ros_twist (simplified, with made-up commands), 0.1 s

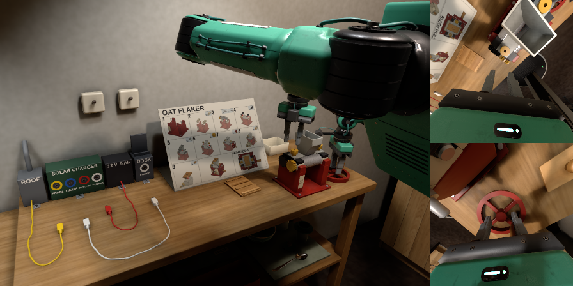R 577 -224 886, -1 0 -100, 96 -30 -1, 46. L 518 41 1061, 1 -1 -100, -76 -65 0, 29. Base. Camera -281 598 1447, 86 -31 -40, -32 -95 3

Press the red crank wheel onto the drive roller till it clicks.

right_twist: {linear: {x: -0.001, y: -0.004, z: -0.019}, angular: {x: 0.02, y: -0.09, z: 0.00}}
right_gripper: {position: 0.046}
left_twist: {linear: {x: 0.000, y: 0.000, z: 0.000}, angular: {x: 0.00, y: 0.00, z: 0.00}}
left_gripper: {position: 0.029}
cmd_vel: {linear: {x: 0.000, y: 0.000}, angular: {z: 0.00}}
